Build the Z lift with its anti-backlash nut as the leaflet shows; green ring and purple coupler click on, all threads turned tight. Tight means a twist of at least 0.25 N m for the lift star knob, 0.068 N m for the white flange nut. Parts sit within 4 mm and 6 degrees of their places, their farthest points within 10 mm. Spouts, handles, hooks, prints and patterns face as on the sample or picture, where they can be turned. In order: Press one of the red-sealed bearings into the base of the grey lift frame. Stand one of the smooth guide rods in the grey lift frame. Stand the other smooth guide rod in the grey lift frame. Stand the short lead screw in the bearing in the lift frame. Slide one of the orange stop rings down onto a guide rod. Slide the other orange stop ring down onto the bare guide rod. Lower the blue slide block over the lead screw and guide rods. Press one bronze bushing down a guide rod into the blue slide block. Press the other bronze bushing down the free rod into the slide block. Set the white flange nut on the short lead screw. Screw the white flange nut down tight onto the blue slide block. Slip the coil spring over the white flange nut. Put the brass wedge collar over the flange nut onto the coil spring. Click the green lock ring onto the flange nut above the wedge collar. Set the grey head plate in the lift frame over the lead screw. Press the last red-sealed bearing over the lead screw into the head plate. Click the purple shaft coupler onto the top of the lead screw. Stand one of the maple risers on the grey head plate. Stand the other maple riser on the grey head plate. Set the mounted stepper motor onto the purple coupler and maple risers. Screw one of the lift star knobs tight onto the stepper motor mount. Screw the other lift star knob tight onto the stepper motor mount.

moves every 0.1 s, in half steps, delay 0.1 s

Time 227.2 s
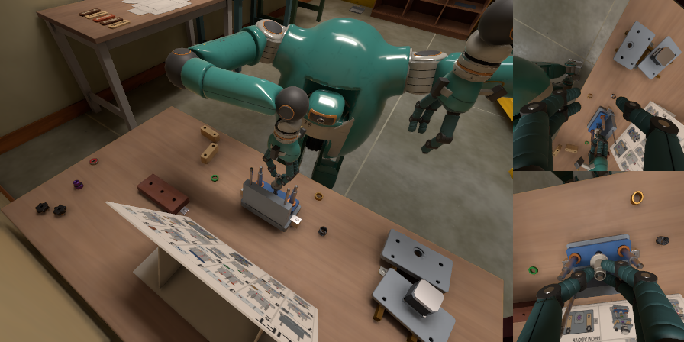C549 R526637364500600500576500435007t500487645i512510646m488513646e462582402 L601589356500600501487501401050t500534646i512467647m488467646e671554360

Rt500509496m500491497
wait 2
R498502501
R498506501500506500500
R498506501500544500500
R501506502500586500500t500509496i500495498m500490496
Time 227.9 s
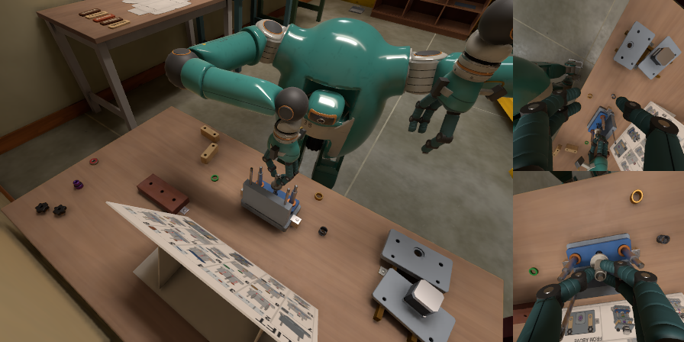C549 R526638364500600500567500425007t500487644i512510645m488513646e462582403 L601588356500600501487501401050t500534646i512467647m488467646e671554360

R501506502501606502500t500511496i500494498m500489496
R500506500501610502500t500512495i500493498m500488495
R500506500498610501500t500513494i500492497m500487495
R500506500498608501500
